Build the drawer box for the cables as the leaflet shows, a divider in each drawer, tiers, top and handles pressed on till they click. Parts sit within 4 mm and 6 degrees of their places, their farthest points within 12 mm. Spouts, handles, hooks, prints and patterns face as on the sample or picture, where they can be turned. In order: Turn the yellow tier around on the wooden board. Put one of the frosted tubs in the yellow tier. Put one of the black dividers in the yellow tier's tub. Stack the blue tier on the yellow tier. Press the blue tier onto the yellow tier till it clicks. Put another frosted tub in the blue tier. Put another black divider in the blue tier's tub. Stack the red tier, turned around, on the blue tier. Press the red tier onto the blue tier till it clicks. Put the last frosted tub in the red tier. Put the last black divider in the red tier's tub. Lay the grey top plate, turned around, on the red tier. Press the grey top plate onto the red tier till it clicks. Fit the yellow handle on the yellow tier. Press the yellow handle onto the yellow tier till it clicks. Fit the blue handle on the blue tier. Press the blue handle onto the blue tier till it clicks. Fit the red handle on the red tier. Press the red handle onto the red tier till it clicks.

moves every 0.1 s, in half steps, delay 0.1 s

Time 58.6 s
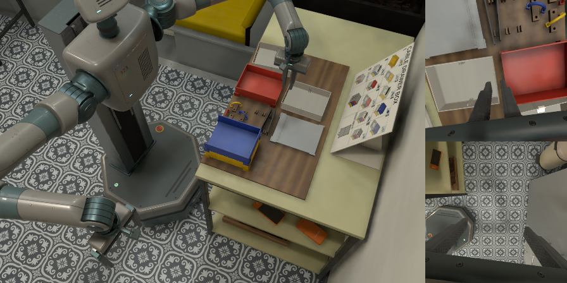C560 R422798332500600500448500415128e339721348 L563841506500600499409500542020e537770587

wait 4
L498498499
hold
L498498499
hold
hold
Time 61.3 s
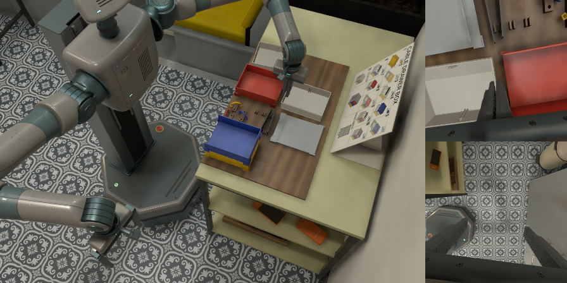C560 R422798332500600500448500415128e339721348 L563854505500600500409500542002e537775586

L499468502
L500436500
L496406499e503462500
L484386491e504454498
L462384480e507452492
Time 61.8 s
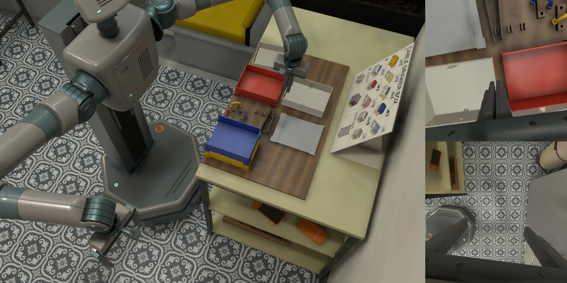C560 R422798332500600500448500415128e339721348 L562841505500600500409500542002e537770587

L431408461500500500500e514464472
L404438442e520476456
L386462432e525486445
L378472427499498502500e525490432
L376474426e528490423
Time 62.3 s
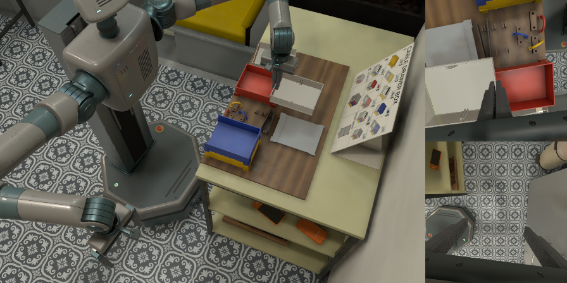C560 R422798332500600500448500415128e339721348 L546828495501600500409501541002e540765581

L375476427e527486412
L375476427
L375478427
L376478426
L376480426499498502500
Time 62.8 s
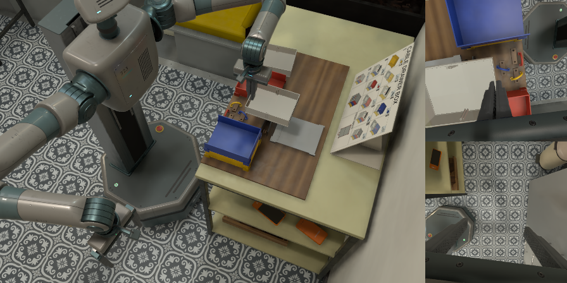C560 R422798332500600500448500415128e339722348 L521823480501600500409501541002e545762563

L376484426
L375486427e502478352
L375488427
L376488429
L384498432
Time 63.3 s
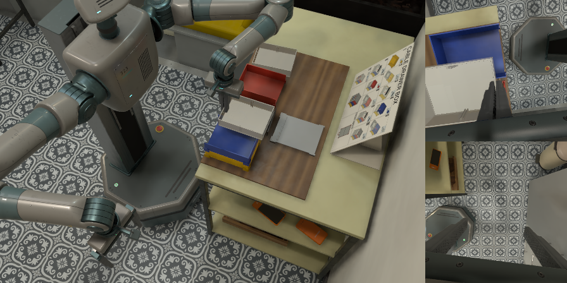C560 R422798332500600500448500415128e339721348 L496820464501600500408501540002e547758534

L398506440499498502500
L429520459
L460528478
L484522494
hold
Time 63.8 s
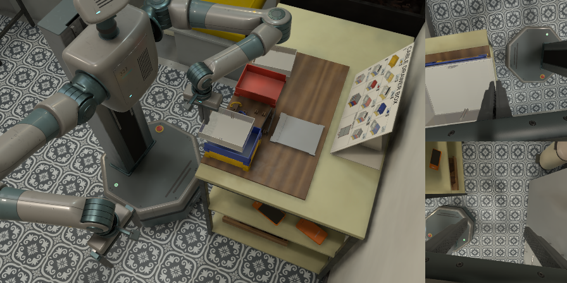C560 R422798332500600500448500415128e339721348 L479823454500600500408500539002e543758510

L500502503500500500500
L499500502
hold
hold
L499504504498500496500
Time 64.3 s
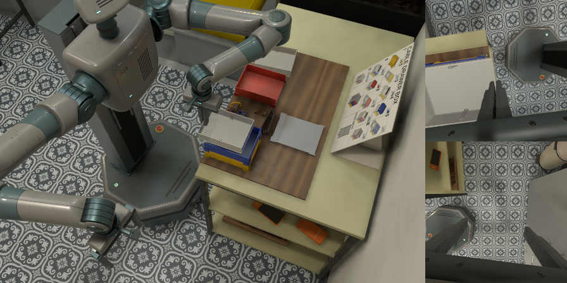C560 R422798332500600500448500415128e339721348 L479825454500600500408500539002e543760509

L499510504498500493500
L499518504497500492500
L499522504
L500528503498500499500
L500532503502500504500
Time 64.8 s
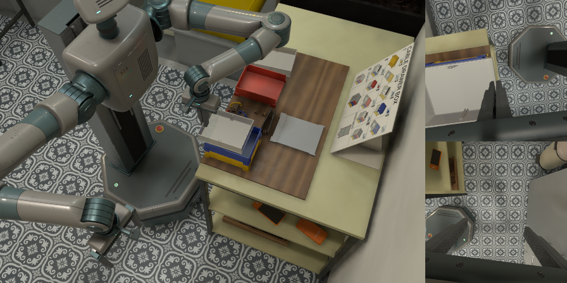C560 R422798332500600500448500415128e339721348 L479828454503600499408504539002e543760508

L502538501
L504540501502500504500
L507542498500500503500
L514540496
L521528494e502516513
